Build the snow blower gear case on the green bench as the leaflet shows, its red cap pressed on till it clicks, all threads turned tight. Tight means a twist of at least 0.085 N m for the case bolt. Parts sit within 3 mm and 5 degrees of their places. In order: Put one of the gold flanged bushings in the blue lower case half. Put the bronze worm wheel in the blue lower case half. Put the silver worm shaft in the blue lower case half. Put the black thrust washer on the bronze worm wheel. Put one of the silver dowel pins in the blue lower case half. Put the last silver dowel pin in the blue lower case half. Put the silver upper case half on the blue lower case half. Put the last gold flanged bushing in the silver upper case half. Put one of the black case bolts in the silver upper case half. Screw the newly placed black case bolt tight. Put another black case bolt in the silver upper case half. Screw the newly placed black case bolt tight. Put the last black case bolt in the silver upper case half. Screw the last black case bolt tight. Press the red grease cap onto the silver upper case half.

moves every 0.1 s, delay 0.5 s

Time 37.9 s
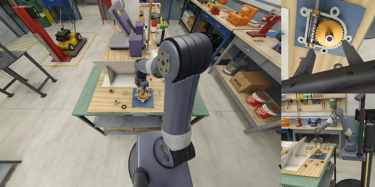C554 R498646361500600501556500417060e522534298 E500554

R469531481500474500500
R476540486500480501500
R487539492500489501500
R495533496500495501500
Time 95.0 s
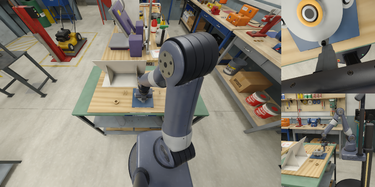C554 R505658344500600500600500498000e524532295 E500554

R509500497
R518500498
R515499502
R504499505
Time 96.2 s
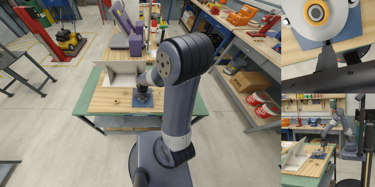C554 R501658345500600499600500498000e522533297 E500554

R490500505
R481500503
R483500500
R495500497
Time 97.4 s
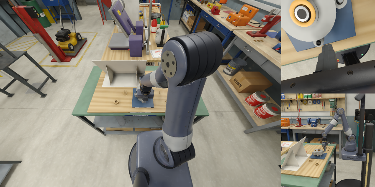C554 R508658343500600500600500498000e525532295 E500554

R489500502
R492499504
R496499506
R490500505
R482500504
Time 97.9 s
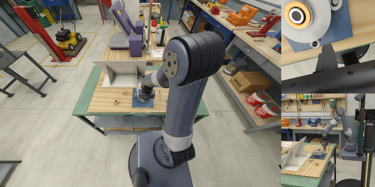C554 R508658343500600500600500498000e526532295 E500554

R483500501
R494499498
R510499496
R519500498
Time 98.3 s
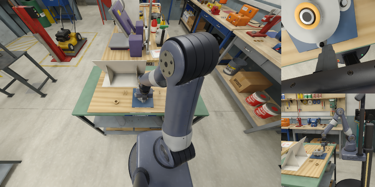C554 R505658345500600499600500498000e524532296 E500554

R515500503
R505499506
R495499504
R489499503
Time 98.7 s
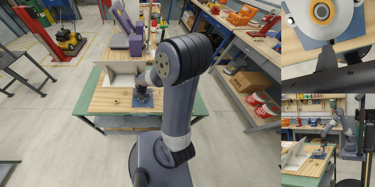C554 R500658344500600500600500498000e522533296 E500554

R490499499
R497499497
R511500496
R522500497
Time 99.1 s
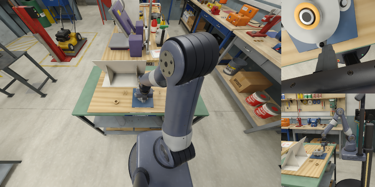C554 R505658345500600499600500498000e524532296 E500554

R517499498
R507500499
hold
hold
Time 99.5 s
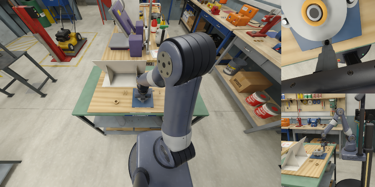C554 R503658344500600500600500498000e523532296 E500554

R500499499500500500514
hold
hold
R501500500
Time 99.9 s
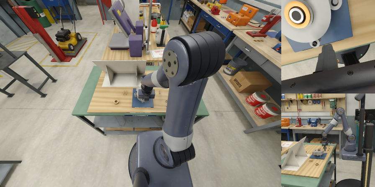C554 R508658343499600500600501498000e525532295 E500554

R499500500
R490499501
R481499502500498500500
R487500505500488500500
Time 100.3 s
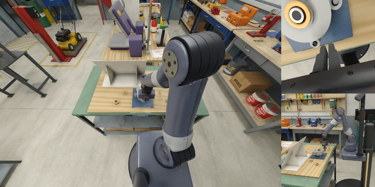C554 R508658343500600500600500498010e526532295 E500554

R498499508500475500500
R504499506500460500500
R504499503500454501486
R502500500500481501500
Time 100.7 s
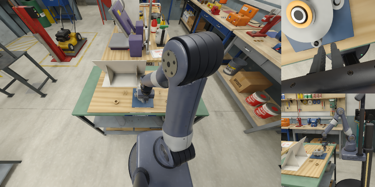C554 R506658343500600500600500498014e525532295 E500554

R499500499500515500500
R498500499500538499500
R497500499501550500500
R496500499501556500500
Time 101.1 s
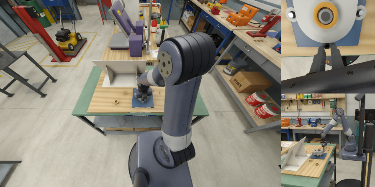C554 R504658346500600500594500534014e523533297 E500554

R496500500500556500500
R496500501500557500500
R497500501500547500510
R499500500500509501505
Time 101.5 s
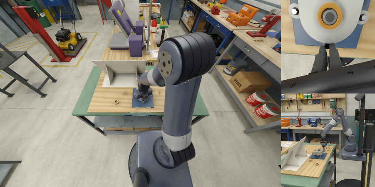C554 R503658346500600500596500527009e523533297 E500554

R502500499500468501500
R504499499500448501500
R505499498500444500500
R505500499500444500500
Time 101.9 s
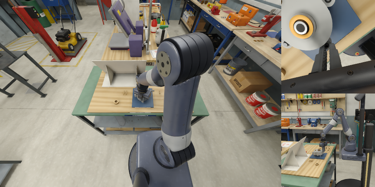C554 R502658346500600500584500446009e522533297 E500554

R504500500500444500500
R504499501500443501500
R504499501500451501486
R502500500500491500500
